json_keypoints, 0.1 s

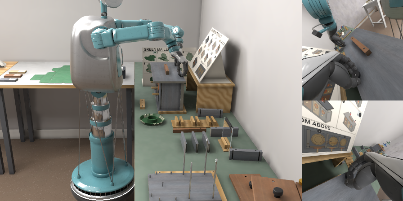R 514 -125 225, 0 -1 -100, 52 -86 0, 24, tips 15 26 124, 24 65 125, 7 65 125. L 513 121 225, 0 0 -100, -1 100 0, 23, tips 15 -27 124, 24 -65 126, 6 -65 125. Base. Camera 238 -2033 788, 5 93 -36, 100 -4 2
{"right": {"points": [514.2, -123.9, 345.1, 502.7, -105.7, 225.1, 525.3, -143.3, 225.2], "thumb": [15.2, 26.3, 124.2], "index": [23.9, 65.0, 125.2], "middle": [6.6, 65.4, 124.9]}, "left": {"points": [513.0, 121.2, 345.2, 512.9, 142.8, 225.2, 513.5, 99.8, 225.2], "thumb": [15.3, -26.7, 124.4], "index": [24.3, -64.5, 125.8], "middle": [6.2, -64.8, 125.0]}, "base": [0.0, 0.0, 0.000]}

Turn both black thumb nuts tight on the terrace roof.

{"right": {"points": [514.4, -124.1, 344.6, 504.1, -107.9, 224.5, 524.3, -141.6, 224.7], "thumb": [15.2, 25.3, 124.2], "index": [23.9, 60.0, 125.2], "middle": [6.6, 61.4, 124.9]}, "left": {"points": [513.1, 121.2, 345.2, 513.0, 141.7, 225.3, 513.6, 101.0, 225.2], "thumb": [15.3, -25.7, 124.4], "index": [24.3, -63.5, 124.8], "middle": [6.2, -60.8, 125.0]}, "base": [0.1, -0.1, 0.000]}
